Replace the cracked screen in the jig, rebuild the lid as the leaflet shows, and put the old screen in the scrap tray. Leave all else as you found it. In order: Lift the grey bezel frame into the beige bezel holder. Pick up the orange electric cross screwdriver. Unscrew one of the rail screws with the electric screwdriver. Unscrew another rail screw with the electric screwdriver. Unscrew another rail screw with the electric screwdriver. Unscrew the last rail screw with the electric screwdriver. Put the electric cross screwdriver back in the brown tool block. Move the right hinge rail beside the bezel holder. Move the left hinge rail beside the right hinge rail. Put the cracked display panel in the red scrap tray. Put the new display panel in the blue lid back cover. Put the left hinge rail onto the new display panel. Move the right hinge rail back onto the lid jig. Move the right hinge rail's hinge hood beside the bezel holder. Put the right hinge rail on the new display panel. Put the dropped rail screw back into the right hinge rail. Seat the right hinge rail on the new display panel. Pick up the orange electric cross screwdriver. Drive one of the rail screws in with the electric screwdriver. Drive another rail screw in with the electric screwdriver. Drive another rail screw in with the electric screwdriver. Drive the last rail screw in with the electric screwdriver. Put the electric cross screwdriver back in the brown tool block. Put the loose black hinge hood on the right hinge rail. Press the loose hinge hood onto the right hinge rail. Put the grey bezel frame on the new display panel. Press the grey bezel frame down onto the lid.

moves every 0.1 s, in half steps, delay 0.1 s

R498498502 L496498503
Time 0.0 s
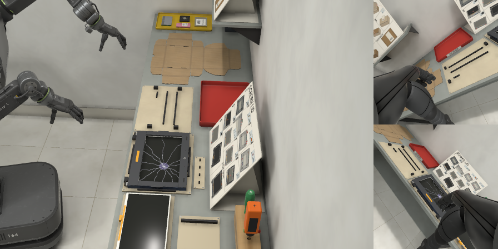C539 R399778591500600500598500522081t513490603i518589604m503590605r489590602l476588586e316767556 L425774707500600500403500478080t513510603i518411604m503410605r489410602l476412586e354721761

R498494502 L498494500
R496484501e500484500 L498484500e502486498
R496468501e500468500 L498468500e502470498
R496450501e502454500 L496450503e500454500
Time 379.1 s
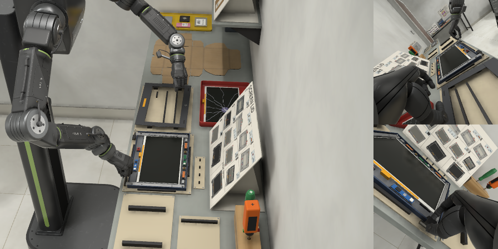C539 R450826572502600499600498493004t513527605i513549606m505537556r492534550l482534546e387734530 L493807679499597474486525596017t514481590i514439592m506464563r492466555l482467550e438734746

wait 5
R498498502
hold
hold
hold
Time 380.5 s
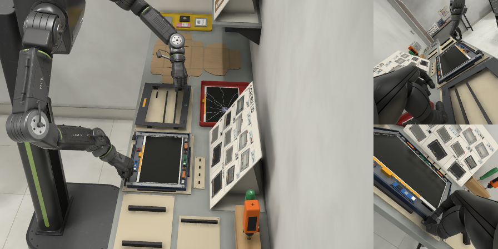C539 R450827572502600499600498493004t513527605i513549606m505537556r492534550l482534546e387735531 L493807679499597474486525596017t514481590i514439592m506464563r492466555l482467550e438734746

R498504502
R498502500
hold
hold
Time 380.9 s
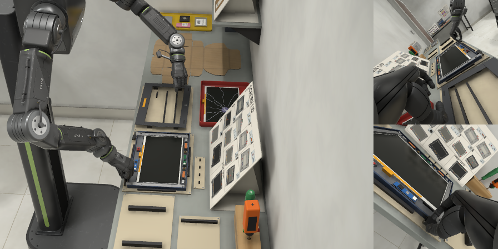C539 R450828572501600499600499493004t513527605i513549606m505537556r492534550l482534546e388736531 L493807679499597474486525596017t514481590i514439592m506464563r492466555l482467550e438734746

hold
hold
R498500500
R498500498
R498502498
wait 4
R496500499
R494500499
hold
hold
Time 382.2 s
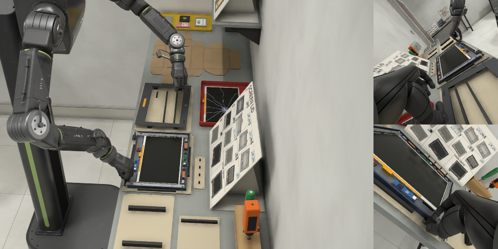C539 R450828572501600499600499494003t513527605i513550606m505537556r492534550l482534546e388736531 L493807679499597474486525596017t514481590i514439592m506464563r492466555l482467550e438734746

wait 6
R496500501
hold
hold
hold
hold
Rt501504499i501496499
Rt500499500i500499500
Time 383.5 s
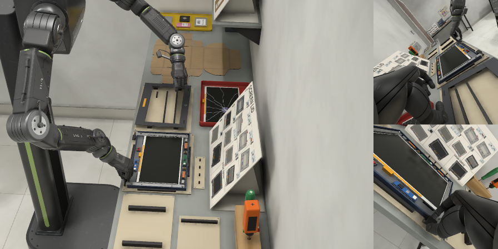C539 R450828572501600499600499494003t513528605i513550606m505537556r492534550l482534546e387736531 L493807679499597474486525596017t514481590i514439592m506464563r492466555l482467550e438734746

R496500499i500501500
R496500501t500498500i500502500
Rt500498500i500502500
R498500500t500497500i499503500
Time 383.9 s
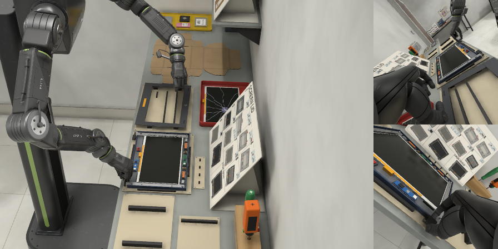C539 R450828572501600499600499493006t513526605i513552606m505537556r492534550l482534546e387736531 L493807679499597474486525596017t514481590i514439592m506464563r492466555l482467550e438734746

Rt500495499i499507499m500500502r500500502l500500501
Rt500497499l500499502
Ri500506499r500500503
Ri500501500m500500502l501499502
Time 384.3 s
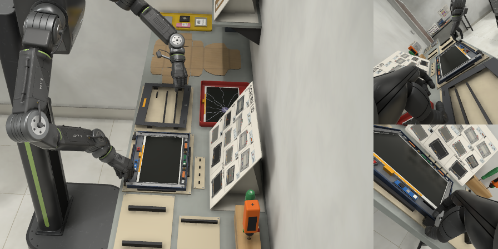C539 R449828572501600499600499493013t513522604i512558605m505537558r492534552l482533547e387736531 L493807679499597474486525596017t514481590i514439592m506464563r492466555l482467550e438734746

Ri500498500l500500501
Rm500500502r500500502l500500501
Rm500500502l500500501
Rl500500501
R498492500m500500502l500500501
R498482500
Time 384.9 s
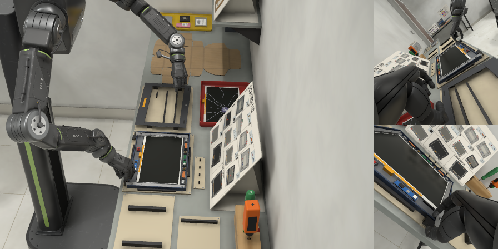C539 R450828572501600499600499493012t513522604i513557605m505537561r492534555l482532549e387736531 L493807679499597474486525596017t514481590i514439592m506464563r492466555l482467550e438734746

R498472500
R498468500
R498474500e508480486
hold
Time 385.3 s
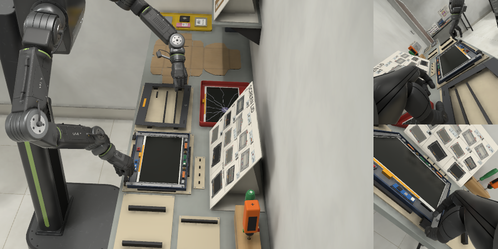C539 R450825572501600499600499493012t513522604i513557605m505537562r492534555l482533550e387733529 L493807679499597474486525596017t514481590i514439592m506464563r492466555l482467550e438734746

hold
hold
R498498500
hold
hold
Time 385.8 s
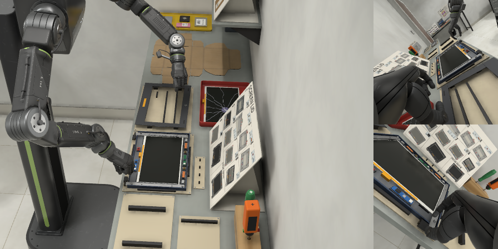C539 R450823572501600499600499493012t513522604i513557605m505537562r492534555l482533550e388732528 L493807679499597474486525596017t514481590i514439592m506464563r492466555l482467550e438734746

Rt512506500i500507501m500500504r500499501
Rt532520494i501531498m498509527r499500516l500500506
Rt542536481i504551487m496545543r497519539l497507525
Rt532547468i507550479m497581526r494562540l489537537
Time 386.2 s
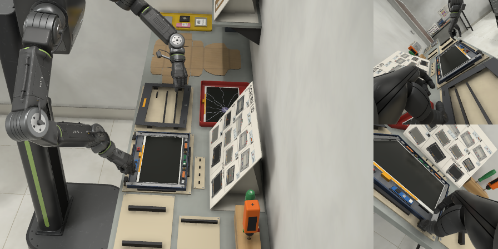C539 R450823572501600499600499493012t534532603i513575606m505538578r492533564l482532553e388732528 L493807679499597474486525596017t514481590i514439592m506464563r492466555l482467550e438734746

Rt504550462i507532481m500580500r494585512l484562522
Rt490534474i506514489r496569489l484560500
Rt492515488i504506494m502520486r500526488l495534489
Rt497500501i499494506m500501499r500504497l500513490
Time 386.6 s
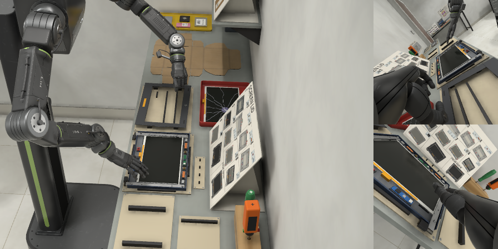C539 R450823572501600499600499493023t550585563i521618585m503625590r485617587l465596578e388732528 L493807679499597474486525596017t514481590i514439592m506464563r492466555l482467550e438734746

Rt498488508i493469520m499464516r501482510l502499500
Rt490477511i492441523m500423504r503442508l506469511
Rt480466507i496433513m502419472r505422480l512439497
Rt474463497i499454502m503448461r505439459l513441474
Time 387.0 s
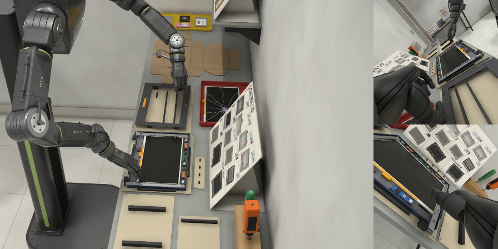C539 R450823572501600499600499493000t543570573i514578607m503569603r488577600l470581585e388732528 L493807679499597474486525596017t514481590i514439592m506464563r492466555l482467550e438734746

Rt479473494r503474460l505465464
Rt488485496i500492498l504491477
Rt495495498i500498499m500499495r500500494l503500493
R498500500500500498500t498499499i500498499m500500496r500500498l501500497
